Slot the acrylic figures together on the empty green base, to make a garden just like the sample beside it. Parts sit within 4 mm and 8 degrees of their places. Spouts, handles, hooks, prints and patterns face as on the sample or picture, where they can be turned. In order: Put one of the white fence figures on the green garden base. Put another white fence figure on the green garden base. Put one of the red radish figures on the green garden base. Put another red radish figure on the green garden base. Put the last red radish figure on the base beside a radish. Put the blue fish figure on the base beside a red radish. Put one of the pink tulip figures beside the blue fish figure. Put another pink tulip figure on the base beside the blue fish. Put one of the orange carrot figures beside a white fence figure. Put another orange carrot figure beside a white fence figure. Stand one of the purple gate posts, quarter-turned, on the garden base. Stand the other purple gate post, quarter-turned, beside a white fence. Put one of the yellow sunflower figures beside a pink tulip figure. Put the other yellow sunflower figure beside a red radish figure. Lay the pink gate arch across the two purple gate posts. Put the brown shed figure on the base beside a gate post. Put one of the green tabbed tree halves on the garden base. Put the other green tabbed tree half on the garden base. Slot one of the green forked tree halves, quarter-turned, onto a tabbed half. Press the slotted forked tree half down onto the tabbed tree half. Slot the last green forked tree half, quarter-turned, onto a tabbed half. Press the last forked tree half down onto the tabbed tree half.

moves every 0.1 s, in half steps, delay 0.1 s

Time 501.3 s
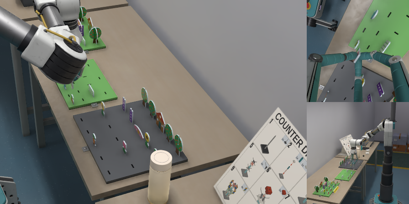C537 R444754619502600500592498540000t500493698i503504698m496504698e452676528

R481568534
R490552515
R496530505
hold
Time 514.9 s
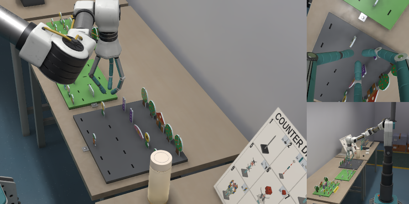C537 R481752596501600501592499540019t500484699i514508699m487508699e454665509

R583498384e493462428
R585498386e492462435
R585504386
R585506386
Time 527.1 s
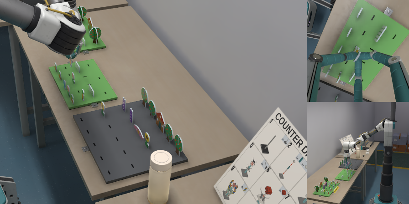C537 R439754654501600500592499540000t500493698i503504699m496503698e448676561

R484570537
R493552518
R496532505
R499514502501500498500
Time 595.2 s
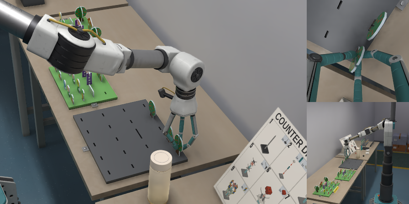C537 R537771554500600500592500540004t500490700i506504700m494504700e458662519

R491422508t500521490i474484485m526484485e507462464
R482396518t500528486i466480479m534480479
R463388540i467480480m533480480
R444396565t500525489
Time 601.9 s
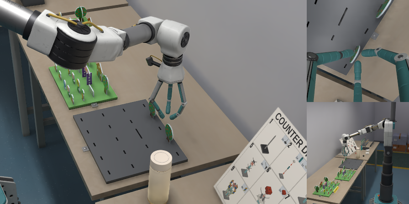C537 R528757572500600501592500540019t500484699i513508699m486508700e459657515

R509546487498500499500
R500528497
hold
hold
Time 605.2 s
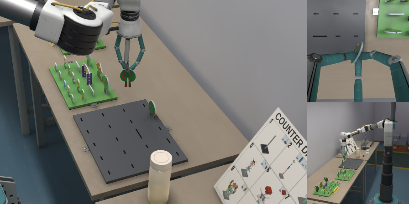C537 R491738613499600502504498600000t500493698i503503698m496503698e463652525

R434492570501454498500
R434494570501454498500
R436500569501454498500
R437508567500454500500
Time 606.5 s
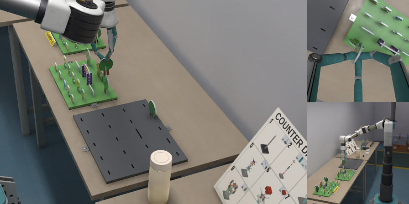C537 R473743634499600502460497592000t500493698i503503698m496503698e462656542

R502500504499504504500
R503504505498506506500
R502506504
R500508503
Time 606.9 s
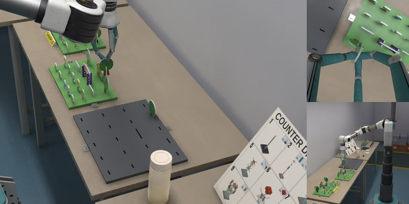C537 R473743634497600502462497593000t500493698i503503698m496503698e462656543

R498508499
R497510500
R497510500
R497512500
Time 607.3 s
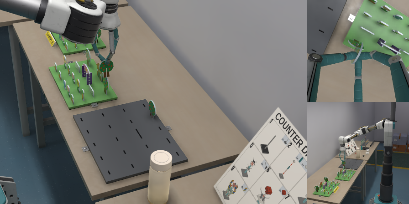C537 R473745634496600501463497593000t500493698i503503698m496503698e461657544

R497512500
R496516499
R497516500
R496516499
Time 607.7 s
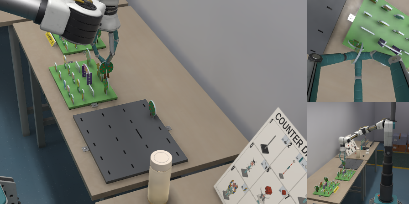C537 R473747634496600501463497593000t500493698i503503698m496503698e461657544

R496516499e500502503
R496518499
R497516500
R497516500
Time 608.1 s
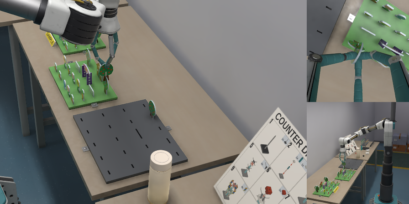C537 R473749634496600501463497593000t500493698i503503698m496503698e461658544

R496516499
R496518499
R496518499
R494518500
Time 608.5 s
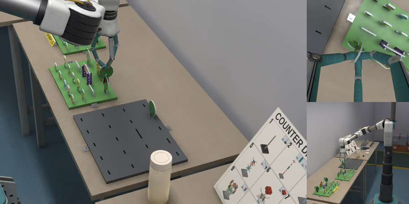C537 R473751634496600501463497593000t500493698i503503698m496503698e460659545

R496516499
R496516499
R496516499
R496516499
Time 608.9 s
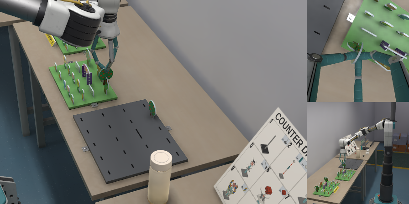C537 R473754634496600501463497593000t500493698i503503698m496503698e460660545

R496516499
R496516499
R496518499
R497516500
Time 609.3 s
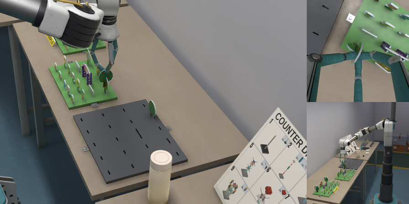C537 R473756634496600501463497593000t500493698i503503698m496503698e459661545

hold
hold
hold
hold
R496502502t500514495i484490492m517490492
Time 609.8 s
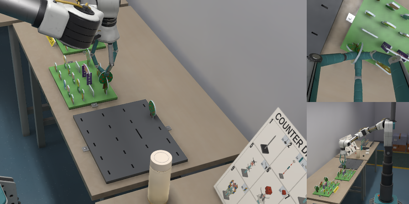C537 R473757634496600501463497593000t500493698i503503698m496503698e459662545

Rt500499500i500500501m500500501
R496500502i501500500m499500500
Rt500499500i501500500m499500500
R497492500t500499499i501501499m499500499
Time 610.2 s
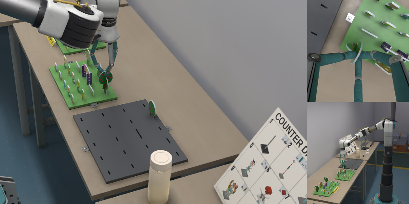C537 R473757634496600501463497593003t500490698i505504699m494505699e459662546

R497484500t500498500i502501500m498501500
R497478500t500494500i507503500m494503500
R497474500t500494501m494503500
R497474500t500497501i505502500m495502500
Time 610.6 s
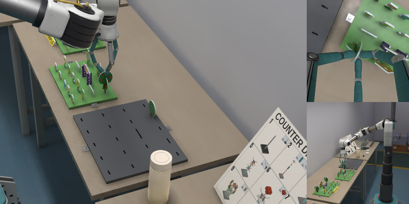C537 R473755634496600501463497593015t500484698i511507699m489507699e460661545

R497476503t500500501
R495480509i502501501
R493486518
R492492519
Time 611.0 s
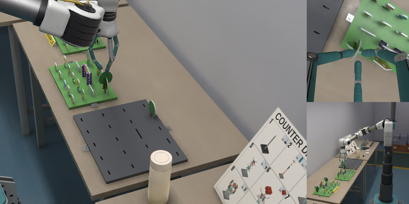C537 R472752635496600501463497593019t500484699i514508700m487508699e460660545

R493500515
R493508508
R495516503
R494520500
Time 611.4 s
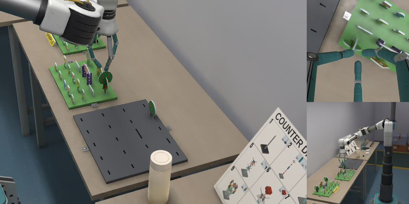C537 R472753637496600501463497593019t500484699i514508700m487508699e460660547

R497522500
R497526497
R497530497
R496526499
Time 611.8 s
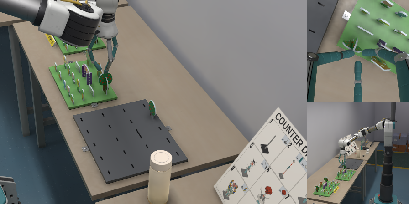C537 R472755637496600501463498593018t500485699i514508700m487508699e459661548

R496522499t500498501
R497518500
R497516500
R497512500t500498501
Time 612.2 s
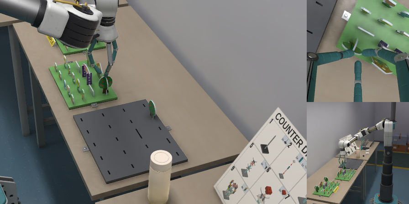C537 R472759637496600501463498593018t500485699i514508700m487508699e458663548

hold
hold
R496500499t500497502
R497490497
R501478496500504500500e508484491
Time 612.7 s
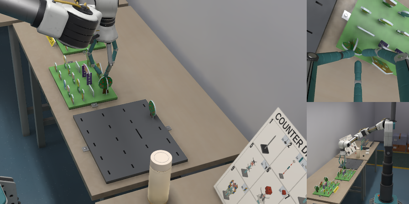C537 R472759637497600501463498593018t500485699i514508700m487508699e458663549

R507468492500512500500t500498501
R517460486500524500500t500500499
R525462477500534500500t500501499
R536468470498542499500t500502499
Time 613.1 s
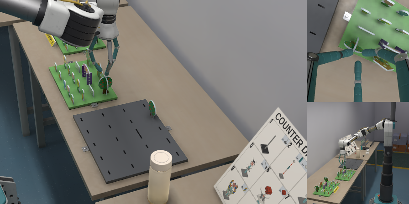C537 R473755636496600501468498595020t500482700i514508700m487508699e459661547

R541474464498546499500
R545480463498546499500
R545486463498546499500
R547490461498546499500
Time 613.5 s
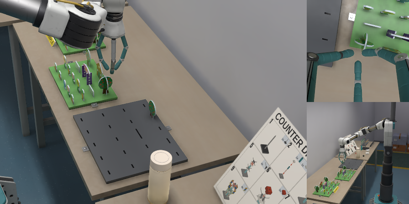C537 R481750629497600502495498600019t500484700i514508700m487508699e461659540

R545492463498546499500
R547494461498548499500
R545496463498546499500
R547498461498546499500e503494479
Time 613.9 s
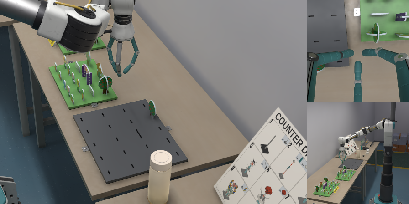C537 R489749623498600501522499598019t500484700i514508700m487508699e461659536

R545498460498546499500
R547498461498546499500
R545500463498548499500
R545502463498548499500
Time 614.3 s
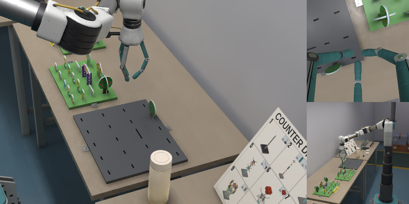C537 R496749617499600501544499590019t500484700i514508700m487508699e461658533

R545504463498548499500
R545504463498546499500
R545506463498546499500
R545508463498546499500
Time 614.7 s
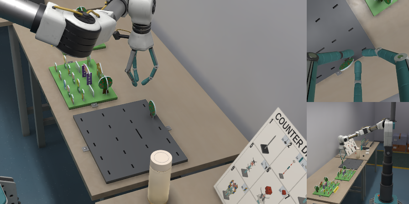C537 R504750611499600501566500575019t500484700i514508700m487508699e461659531

R544512464498546499500
R541520464498546499500
R539526467500544497500
R531540474500534497500e495512509
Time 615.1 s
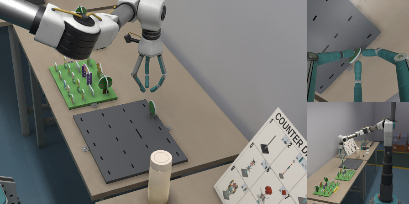C537 R512753604499600500585500552019t500484700i514508700m487508699e460661531

R521550481500524497500
R511550491
R503542497
R498526499
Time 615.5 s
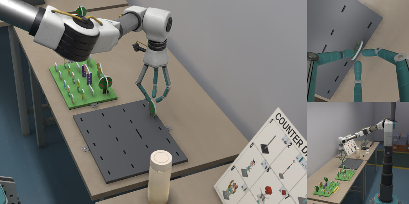C537 R516761601500600500592500540019t500484700i514508700m487508699e459663533

R497512497500500500500
hold
hold
hold
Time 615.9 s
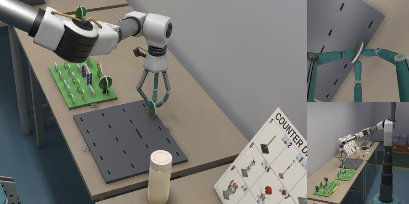C537 R516764601500600500592500540019t500484700i514508700m487508699e459664533

R496498502t500505500i495497500m503498501
hold
R496500502t500505500i495497500m504498500
Rt500505500i495497500m505497500
Rt500505500i495497500m505497500
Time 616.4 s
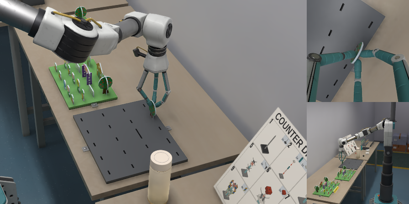C537 R516764601500600500592500540008t500490700i509505700m490506700e459664534

R497496500t500500499i499499500m505497500
R497482500t500500499i500499499m506496499
R496462502500498500500t500512496i486491494m513492494
R487438512500488500500t500524491i473484486m523486487
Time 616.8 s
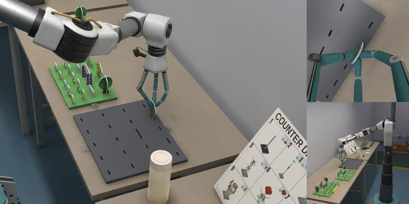C537 R516763601500600500592500540004t500490699i507504700m495504700e459663533

R474422528500478500500t500531486i464479479m532480480
R460424547500466500500i466479479m531479480
R447432562500458500500i467478480
R437446573500454500500t500528488e509480523
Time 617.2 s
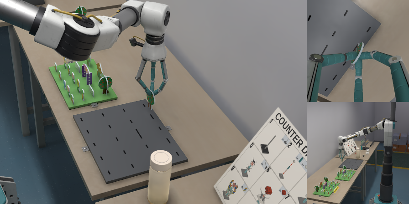C537 R513753604500600500587500549000t500494698i504504699m497504699e460660531

R432456579500452500500e507482532
R431462580500452500500
R430468582500452500500
R430472585502452501500i468477480m530478481
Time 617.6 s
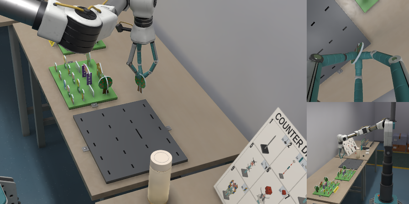C537 R502745618501600500569499573000t500493699i504504699m497504699e462657537

R431474583502452501500
R428478583502452501500
R428480583500454500500e496492557
R428480583501454498500e496492563
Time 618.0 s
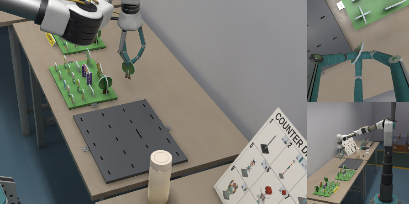C537 R492742631500600501549499587000t500493699i504504699m497504699e461657544

R429480586501452498500i468476480m529477481e493490563
R427482585501452498500
R427484585500452500500
R430486585500454500500
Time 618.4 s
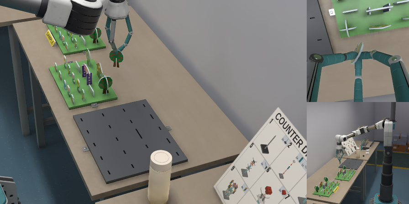C537 R481739645500600502524498597000t500493699i504503699m497503699e460655554

R430486585502452501500
R428490583503452500500
R427492585503452500500t500528487i469475480m529477481
R427496585501454498500e469490579
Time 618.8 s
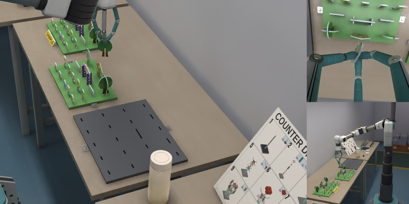C537 R469737659499600502497498600000t500493699i504503699m497503699e457655567

R429500586501454498500
R434508580501456498500
R440518570501460498500
R457526550501474498500
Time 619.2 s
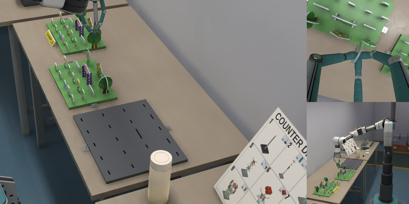C537 R457738674499600502468498595000t500493699i504503699m496503699e450654583

R472528529i470475480m528476481
R487522512
hold
hold
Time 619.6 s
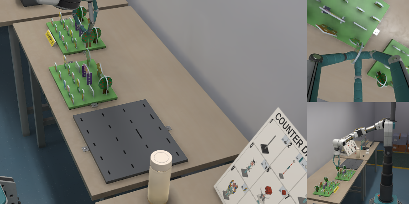C537 R453742679499600502460498592000t500492699i504502699m496503699e447655586

hold
R497498500500500500500
hold
Ri471475480m527477482
R499500502497502500500
R499504502
